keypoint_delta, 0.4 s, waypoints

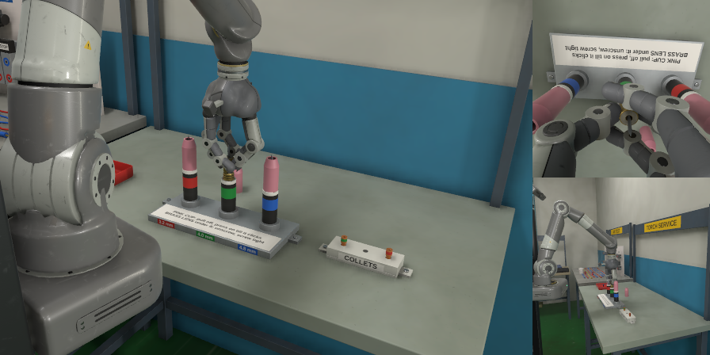R -56 423 1017, 0 100 1, -88 0 47, 15, tips 0 -11 173, 30 -13 169, 0 27 179, -30 -9 170. Camera 570, 1 41 91, 100 -3 0

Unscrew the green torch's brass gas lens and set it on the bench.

R497499506488500519511500475t500525485i500501500m500471489r500500500
